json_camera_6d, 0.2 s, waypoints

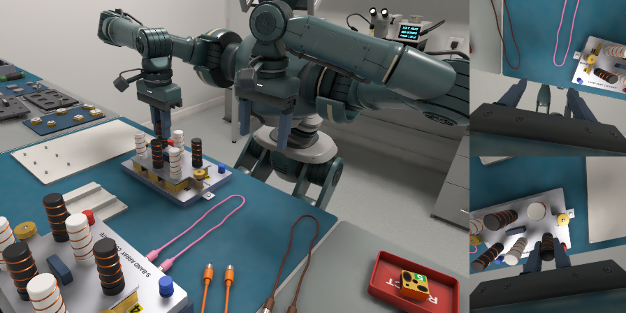R -180 -63 798, -3 87 49, -76 -34 56, 22. L 55 -41 633, -3 87 49, -76 -34 56, 80. Base. Camera 430, 3 -87 -49
{"right": {"position": [-0.180, -0.063, 0.798], "rotation": [-0.652, 0.356, -0.670, -0.758, -0.339, 0.558], "gripper": 0.022}, "left": {"position": [0.055, -0.041, 0.633], "rotation": [-0.652, 0.351, -0.672, -0.758, -0.337, 0.559], "gripper": 0.080}, "base": [0.000, 0.000, 0.000]}

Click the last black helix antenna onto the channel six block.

{"right": {"position": [-0.180, -0.054, 0.803], "rotation": [-0.652, 0.353, -0.671, -0.758, -0.338, 0.558], "gripper": 0.001}, "left": {"position": [0.055, -0.041, 0.633], "rotation": [-0.652, 0.351, -0.672, -0.758, -0.337, 0.559], "gripper": 0.080}, "base": [0.000, 0.000, 0.000]}
